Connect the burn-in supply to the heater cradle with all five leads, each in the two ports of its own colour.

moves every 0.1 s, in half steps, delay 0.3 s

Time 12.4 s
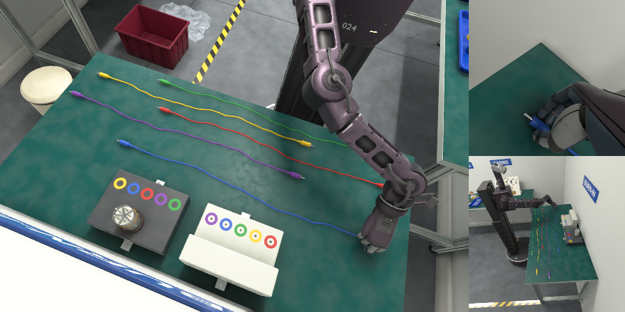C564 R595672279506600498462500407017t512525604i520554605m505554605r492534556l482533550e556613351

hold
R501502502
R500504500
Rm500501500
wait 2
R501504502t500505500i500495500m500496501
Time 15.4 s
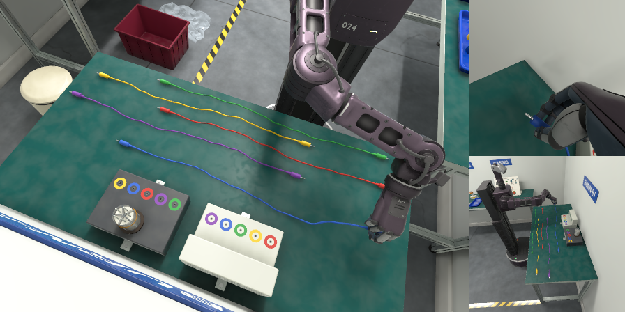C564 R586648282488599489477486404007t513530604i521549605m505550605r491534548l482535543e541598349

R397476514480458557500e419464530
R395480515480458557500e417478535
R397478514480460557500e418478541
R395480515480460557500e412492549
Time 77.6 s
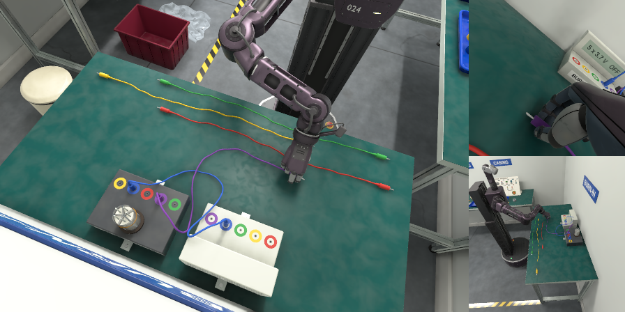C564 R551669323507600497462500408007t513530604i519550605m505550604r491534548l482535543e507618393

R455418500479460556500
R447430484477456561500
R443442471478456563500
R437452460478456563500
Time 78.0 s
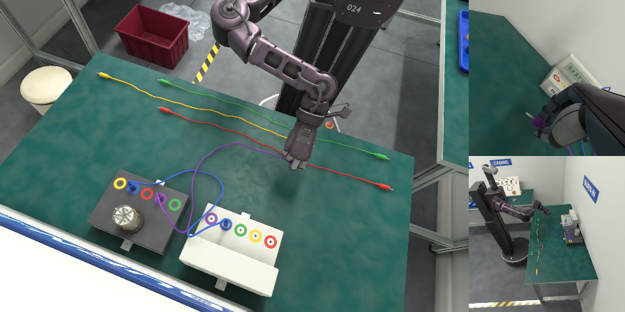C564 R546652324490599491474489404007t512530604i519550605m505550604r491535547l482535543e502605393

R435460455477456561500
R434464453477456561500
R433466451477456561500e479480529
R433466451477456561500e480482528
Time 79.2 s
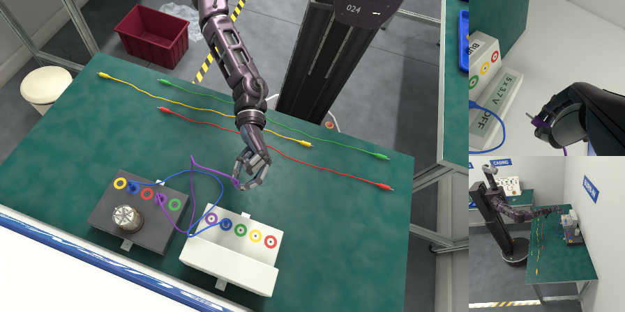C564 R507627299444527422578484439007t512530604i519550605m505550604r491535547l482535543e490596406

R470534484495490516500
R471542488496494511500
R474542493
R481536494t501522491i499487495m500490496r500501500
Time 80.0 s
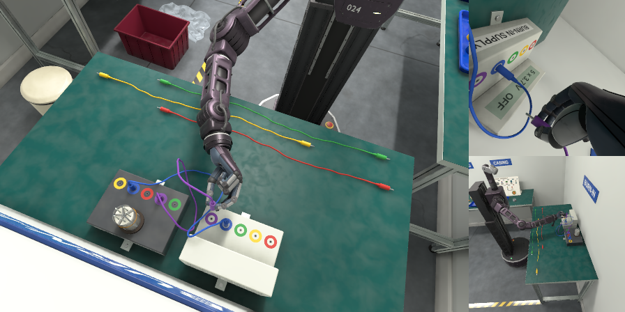C564 R495637291455508411589500455007t512530604i519550605m505550605r491535547l482535543e504630406

hold
Rt504522490i497490495m499488494
R503496501
hold
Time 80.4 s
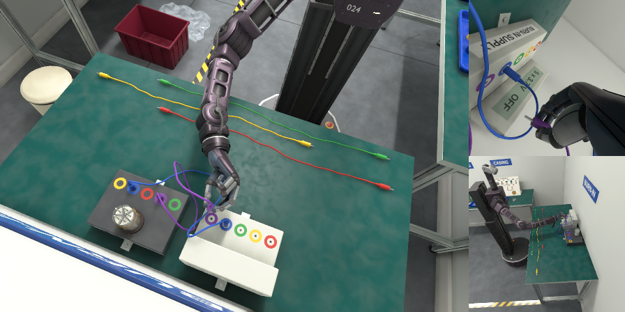C564 R494639291455507411589500455007t510530604i520549605m506551605r492536547l482535543e505631405

R503496501
hold
Rt505522491i499489496
hold
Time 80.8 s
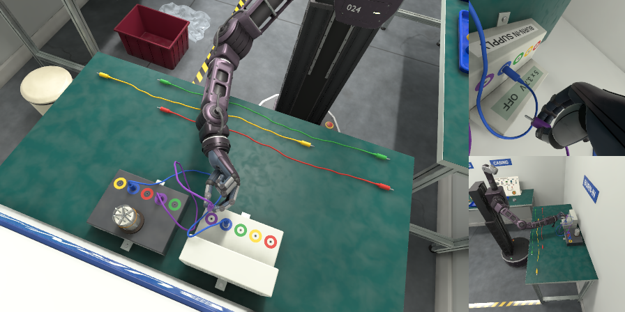C564 R494638291455507411589500455007t511530604i519549605m507550605r492536547l482535543e505631405

R503502501
R503514501496500497500
R503530501496500493500
R503544501495500489500
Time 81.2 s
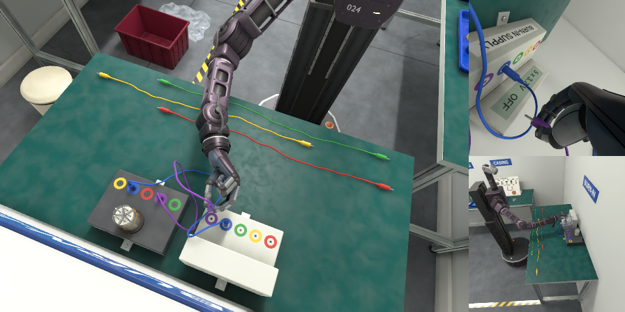C564 R494638290455507411589500455007t512530604i520549605m507550605r492536547l482535543e505631405

R501552502494500487500
R503552501495500489500
R503546501
R503534501
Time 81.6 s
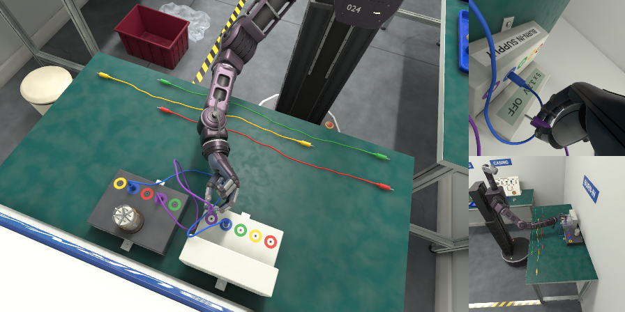C564 R494643290455507411589496455007t512530604i520549605m507550605r492536547l482535543e510635404

R501526502
R504518503
R501514502t505523491
R503512501
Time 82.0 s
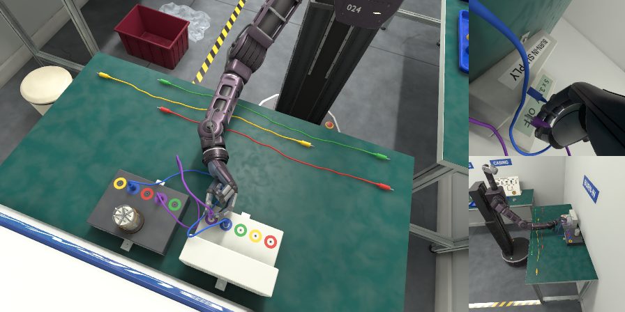C564 R494652290455507411589490455007t512530604i520549605m507550605r492536547l482535543e516639401

R501508502
R503506501
R503506501
hold
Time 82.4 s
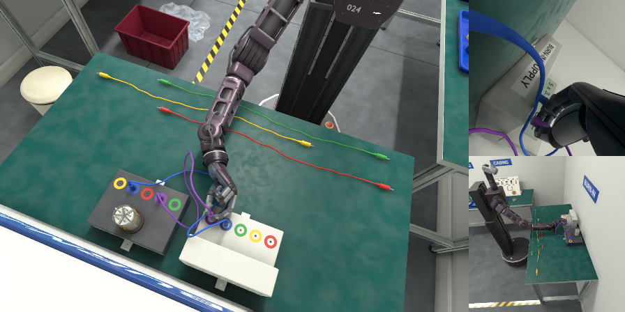C564 R494656290455507411589490455007t513530604i520549605m507550605r492536547l482535543e518639400

R503500501
hold
hold
hold
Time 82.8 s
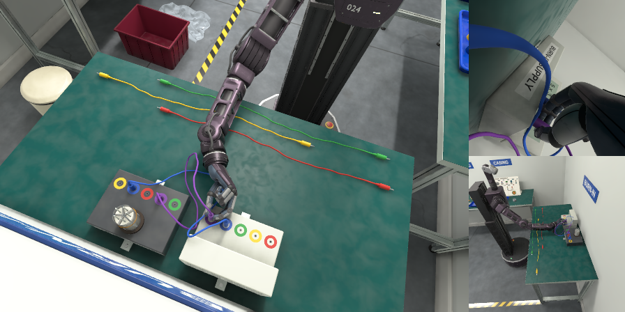C564 R494657290455507411589490455007t512530605i520549605m507550605r492536547l482535543e519639399

R502502499505500502500t506523490m498488494
R502506499509500504500
R502510499512500505500
R501512502511500504500
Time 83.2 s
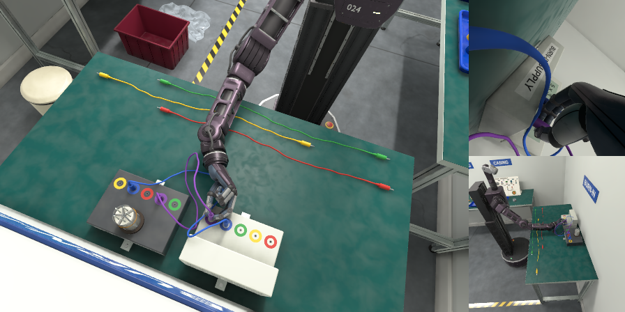C564 R494657290455507411589490455007t512530605i520549605m507550605r492536547l482535543e519639399

R501510502
hold
R501508502503500501500
hold
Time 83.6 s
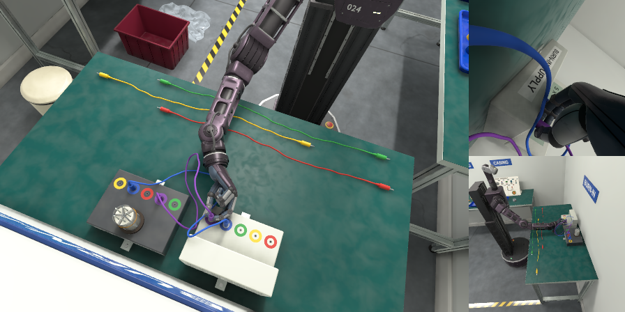C564 R494658290455512411589496454007t512530605i520549605m506550605r492536547l482535543e517638400

hold
hold
R501502502t503512496i499495498m499494498
R503496501501500497500t501500500i500499500m500499500
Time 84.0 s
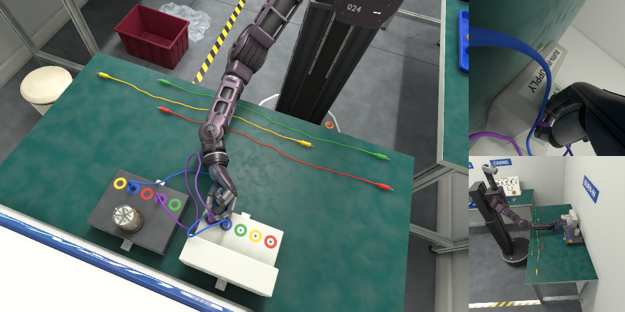C564 R494658290455512412589497454007t512530605i520549605m506550605r492536547l482535543e517638400

R502490499507506487500t500498500i500502500m500502500
R502482499514512475500t500496500i500504500m500504500
R502474499522518464500
R504472498525520456500
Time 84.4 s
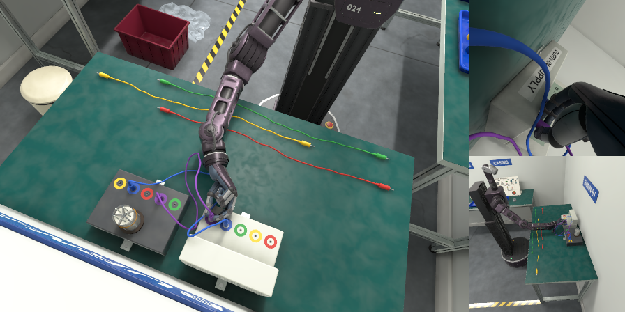C564 R495658290455514412589496454009t513528605i520550605m506550605r492536547l482535543e516638400

R504474498523520457500t500498500r500500501l500500502
R504478498520518461500t500499500r500498505l500499503
R504482500519514466500l500498505
R501484502520514468500r500499503
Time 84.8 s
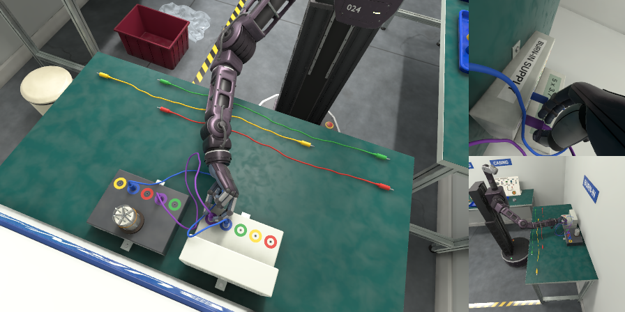C564 R494655290451536421580483443016t512525605i520554605m506554605r492536547l482535543e508631402

R502486504521514467500m499500500r500500502l500500502
R497486504521516467500r500500502l501500501
R499490503517512476500r500499502l501500501
Rr500500502l501499502
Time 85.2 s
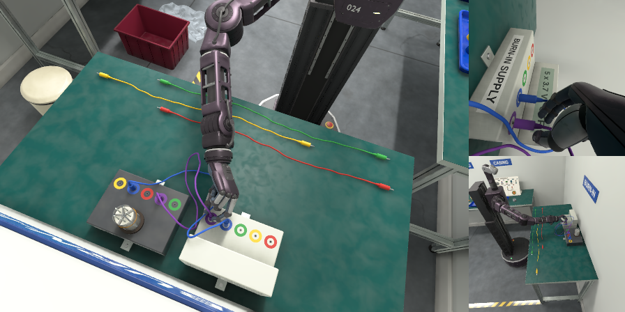C564 R494652290454556431569473433017t512524605i520554605m506554605r492534552l482533548e499612399

Rr500500502l500500501
R504500503500500500500l500500501
hold
hold
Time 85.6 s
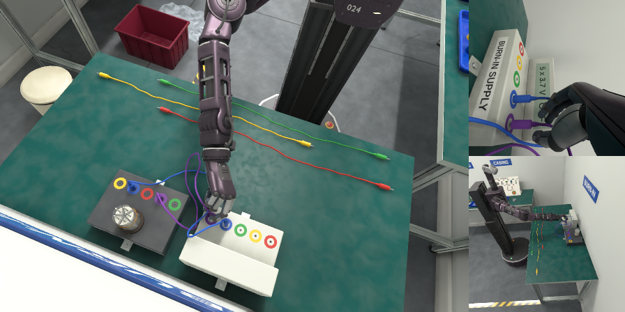C564 R494651290458567439560471426017t512524605i520554605m505554605r492533554l482533549e499601395

R503500501t500506500i500496500m500495500
R503502501
Rt500506500i500496500m500495500
Rt500506500i500495500m500495500
Rt500506500m500495500
R504500503t500506500i500495500m500495500
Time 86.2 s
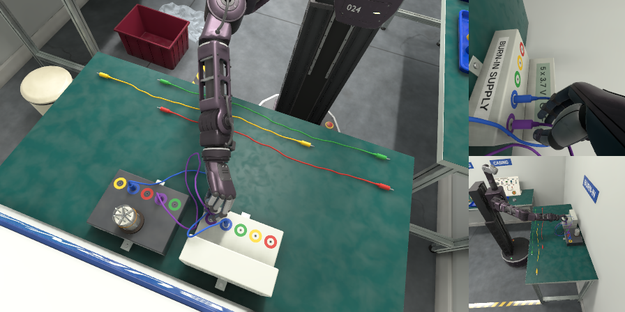C564 R494651290458567439560471426010t512528605i520551605m505551605r492534555l482533550e499601395

Rt500505500i500495500m500494500
Rt500501499i500495500m500494499
R500506500i499500500m500493499
R500512500t501508498i499497499m500496498
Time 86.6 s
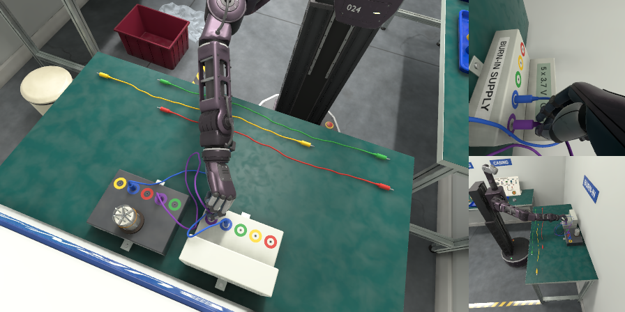C564 R494651290458567439560471426001t512533605i520547605m505546606r492534555l482533550e499601395

R500520500t502514496i498496498m500495497r500500499l500500499
R503528501t502513497r500500498l500500498
R502536499
R500536500r500500498
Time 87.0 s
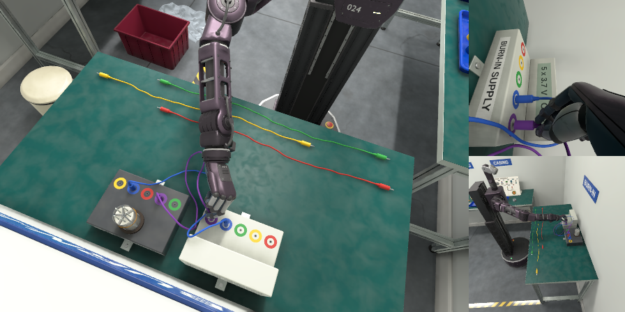C564 R494652290458567439560470426000t511533605i520544606m505543606r492534555l482533550e499602395

R500536500r500501498
Rl500501499
R499534498
hold
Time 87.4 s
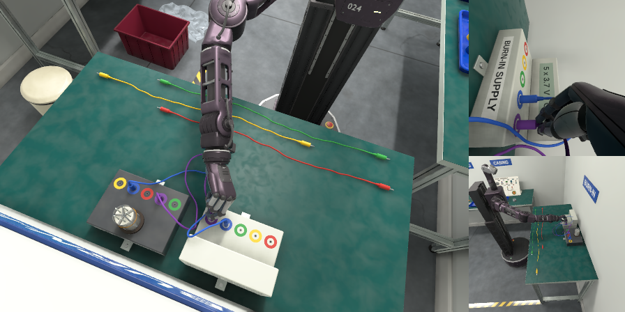C564 R494653290458566438560469426000t510536605i520545606m506544606r492534553l482533548e500607395

Rt505511496i499493498m499493497
R501524497t505513496r500500499l501500499
R501510497t505514495i498492497m499492496r500500498l501500498
R501498497t504509498i499494498m500494498
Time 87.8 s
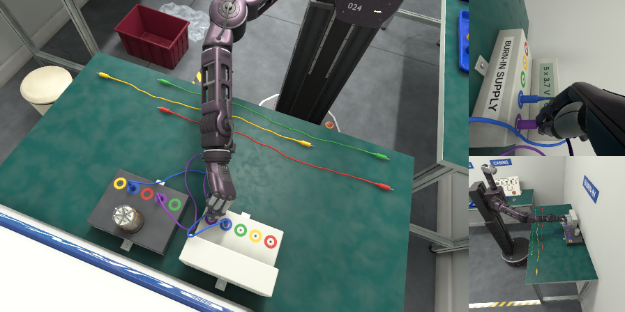C564 R494654291458566438560469426000t509536605i520545606m506545606r492535552l482534547e501608395

R502492499t504509497
R502490499t504510497i498493498m500493497r500501499
R502490499r500501498l500501499
R502488499i498494498m500494497
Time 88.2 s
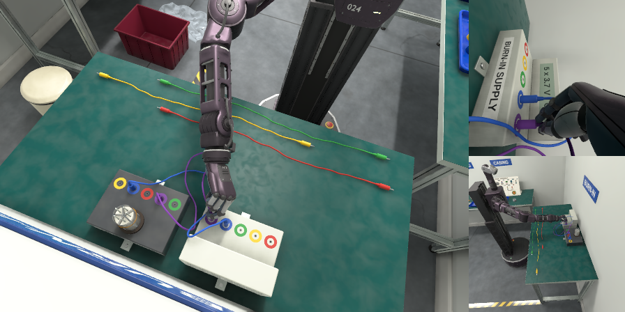C564 R494653291458567439560470426000t509537605i521545606m505545606r492534550l482534545e500605395

R503490501t503510497
hold
hold
R503494501t503508498i498495498m499495497
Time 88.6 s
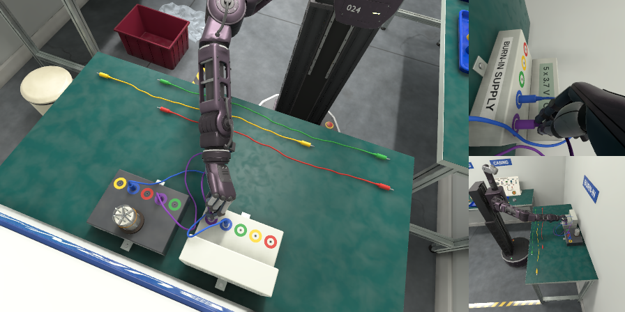C564 R494653290458568440560471426000t510536605i521545606m506544607r492535548l482535544e499603395

R503496501t502504499i499498499m499498498r500500501l500500501
Rt502495499i500505499m499505498r500499504
R504496503t502490499i500510500m500509499r500499503l500499503
R508490507t501489498i500509499m500510499r500499506
R514484515t500491499i499506499
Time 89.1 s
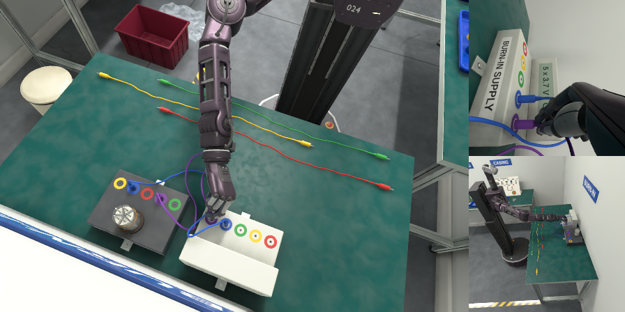C564 R494653290458568439560471426000t511535605i521545606m506544606r492535549l482535545e499602395

R522466527t500496500i499502500m500503500l500500501
R530450537l500500501
R539426546l500500501
R552412550l500500501e484396530
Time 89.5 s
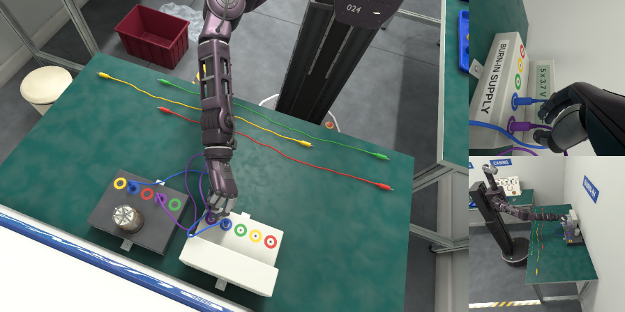C564 R496649292458567439560471426017t512524604i520554605m506554605r492534555l482534547e498596396

R580418547l501499502e493410526
R607440543502502499500e502440513
R628468532506508490500l500500501e514470488
R638490525511518481500l500500501e524498468
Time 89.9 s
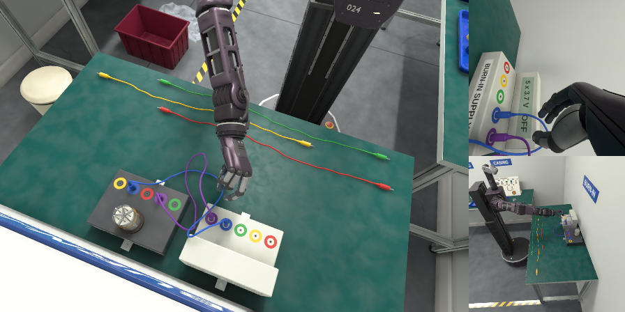C564 R503636300458567439560470426018t512524604i520554606m506555605r492534555l482534548e495582399

R642502520517528471500e534518452
R641508518520534465500
R641508518523536461500
R640508517520538461500e578498427
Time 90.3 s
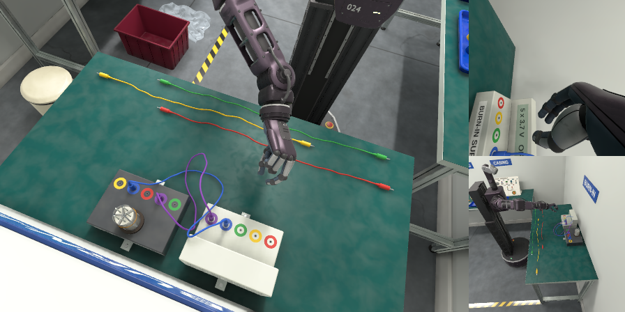C564 R526631306459573445552469420018t512524604i520554606m506554605r492534555l482533550e497574398

R641510518520538461500e586498430
R639508517521538462500e595494434
R638510520521538462500e597502440
R637514518521538462500e605494447
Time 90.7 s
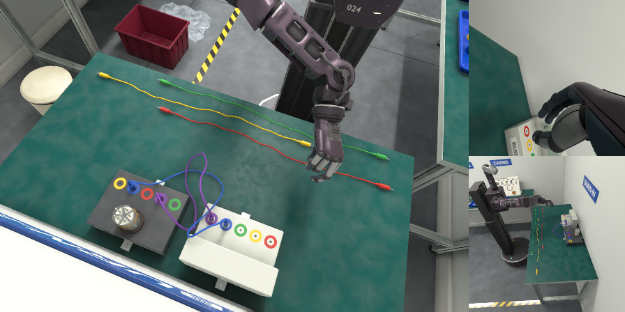C564 R553633310468588465524472407018t513524604i520554606m506554605r492534555l482533550e508576386

R632530518520538461500e603508455
R623548518521536462500e593532462
R611574520519532466500e579564469
R593590520515528472500e573572477
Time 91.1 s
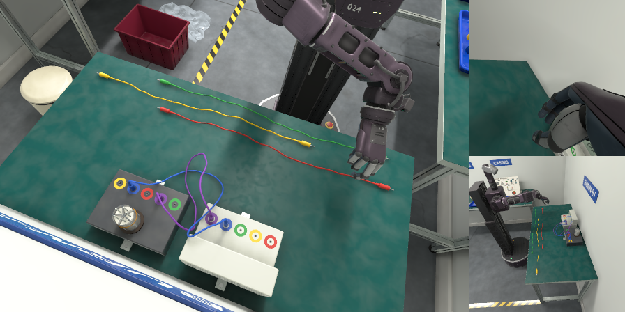C564 R579636314486598485494484402018t513524604i520554606m506554605r492534555l482533550e527576374

R573594517509516482500
R556584514e544574494
R537564511499500498500e529568499
R524546508e517558503
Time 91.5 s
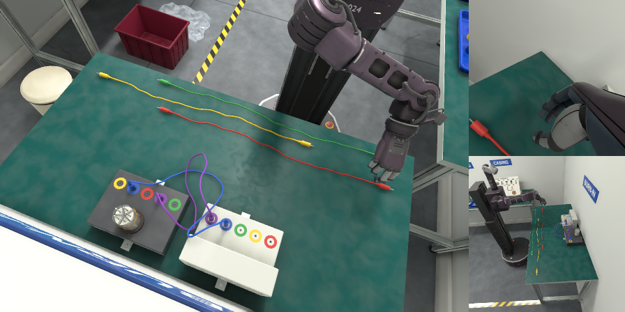C564 R600651317505600497471499404018t513524604i520554606m506554605r492534555l482533550e543585368

R513522504e506534504
R506510504
hold
hold
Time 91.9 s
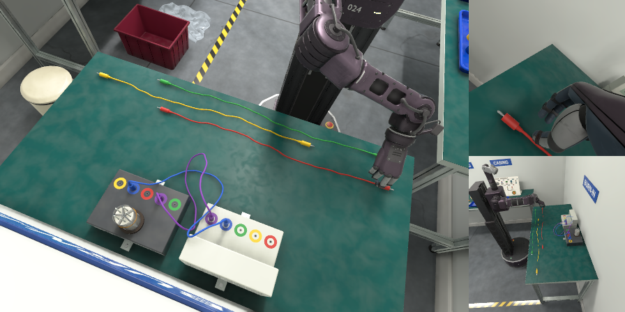C564 R607663319507600498470500405018t513524604i520554606m506554605r492534555l482533550e550597367

hold
hold
hold
R498500501
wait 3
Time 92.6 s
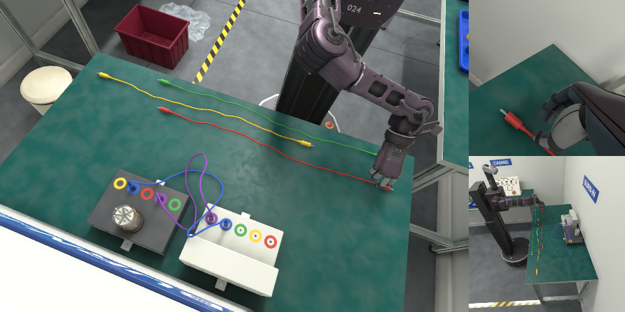C564 R607663319507600498470500404018t513524604i520554606m506554605r492534555l482533550e551599367

R511504499500502500500
R521508496500504500500e523524502
R530512494500506500500e531536504
R534518492500506500500e537544506
R531524491500508500500e538546510
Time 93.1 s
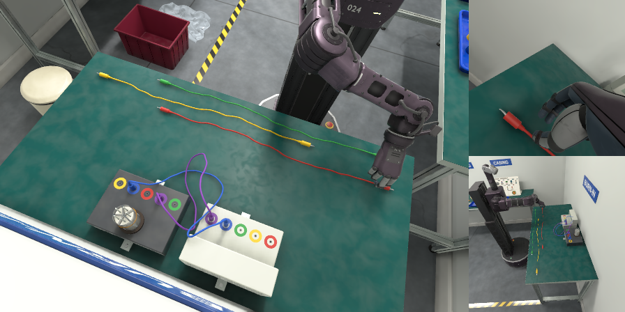C564 R607664319507600498470500405018t513524604i520554606m506554605r492534555l482533550e551600367

R524530495
R514532497500504500500
R507530501e513526507
R503522501e506528508
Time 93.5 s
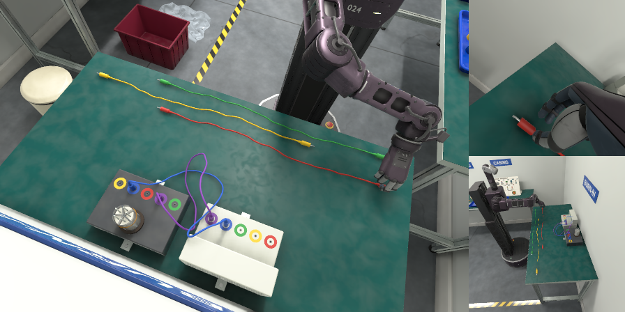C564 R613667317507600498466500406018t513524604i520554606m506554605r492534555l482533550e557607368

R501516502e502524508
Re502512504
R501504502
Rm500500501
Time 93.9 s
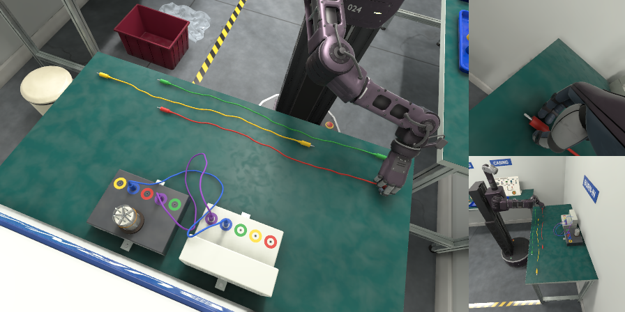C564 R615672317507600498465501407018t513524604i520554606m506554605r492534555l482533550e561613370

hold
Rt500501500i500499500
Rt500505500i500494500m500496501
hold
R502506504t500505500i500494499m500496500
R502506504t500499500i500496500m500495500
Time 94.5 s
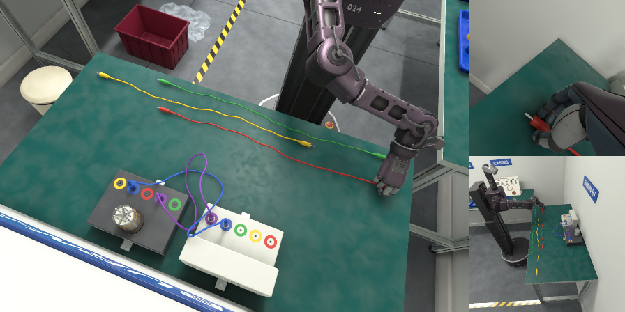C564 R615673317506600498465500406017t513524604i520554606m506554605r492534555l482533550e561614370

Ri500499500m500495500
Rt500502499i499498499m499500500
Rt501513497i499495498m499498499r500500499l500500499
Rt502522492i498491496m499494497r500500497l500500498
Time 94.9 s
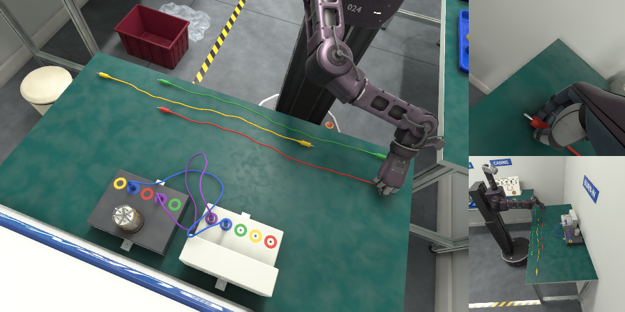C564 R615673316506600497464500407010t513527605i520550606m506551605r492534555l482533550e561614370

Rt503526489i498488495m500490495
Rt503523490i498487495l501500498
Rr500500498l501500498
Ri497487495r500500498
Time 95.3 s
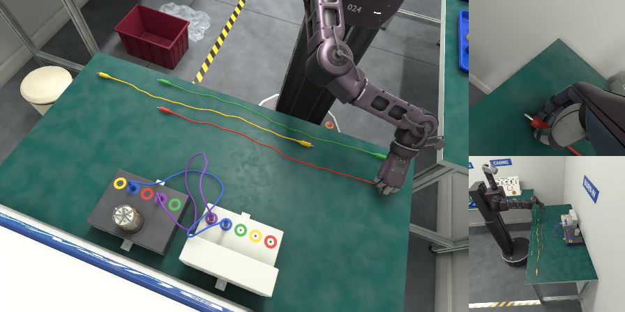C564 R615673317506600497465500406008t512529604i520549606m505550605r492534555l482533550e561614370

Rm498490496r500500498l500500498
hold
Rr500500498l500500498
hold
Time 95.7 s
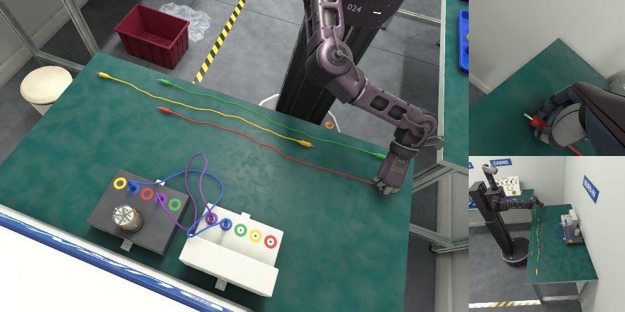C564 R615673317507600497464500407007t513529604i521549605m506550604r492534552l483533547e561614370

hold
Rr499501498l500501498
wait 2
R499498503
R499486503
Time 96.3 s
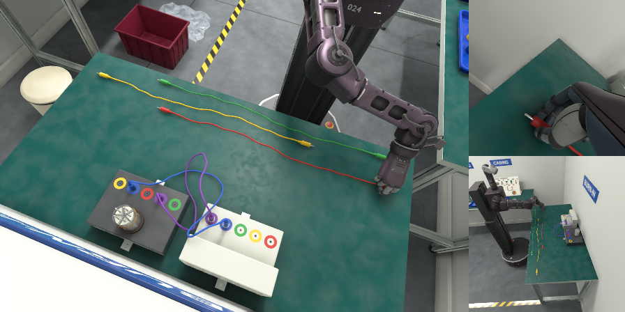C564 R615673317507600497465500406007t512530604i520549606m505550605r492534548l482534544e561614370

R499466503r500501499l500501499
R496440502e487460487
R487418506497498504500e478422479
R474400511496494511500e473386478
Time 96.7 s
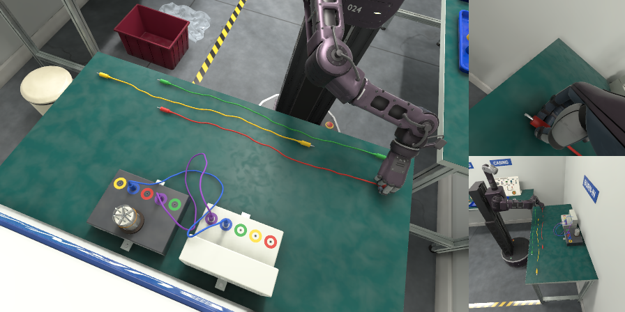C564 R615672317507600498465500406007t512530604i520549606m505550605r491535548l482534543e560614370

R456396511492484524500e470368484
R440404501485472541500e470376495
R425422484480462553500e468402503
R415440469480460557500e463430507
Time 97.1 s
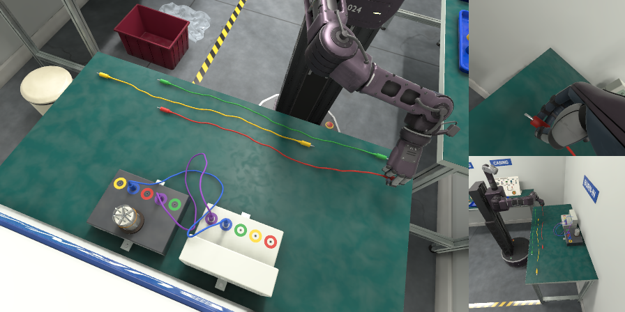C564 R610654318500600495469495405007t512530604i520549606m505550605r491535547l482535542e555595366

R410454458479460560500
R407464453479458560500
R406470451478458558500
R405470449478458558500
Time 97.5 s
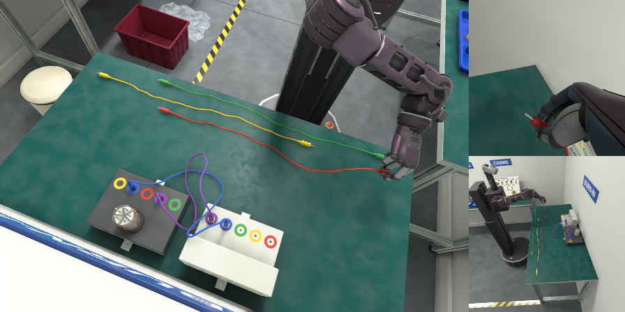C564 R596642314473594481494478403007t512530604i520549606m505550605r491535547l482535542e550582367

R406472451477460556500e439488517
R406472451478458558500e423510521
R401472451478458558500e412522526
R401472449478458558500e405530534
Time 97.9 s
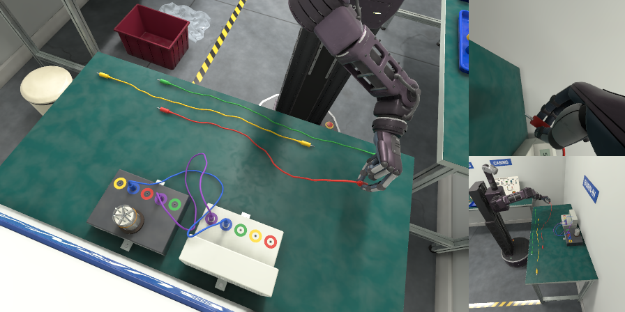C564 R577635303448574457531469410007t512530604i520549606m505550605r491535547l482535542e541575369

R401472449477458556500e409542537
R401474449477458556500e415544541
R398486448475458557500e423554543
R399506450475460557500
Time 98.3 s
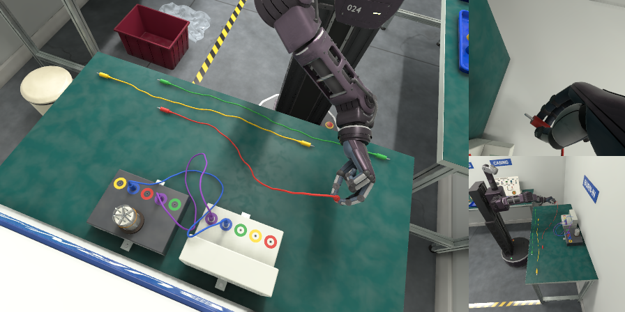C564 R558629293441545433564476427007t512530604i520549606m505550605r491535547l482535542e526577374

R409532456481468547500t503521491i497486494m500489495r500501500
R432554467
R458560479497494508500
R479552488
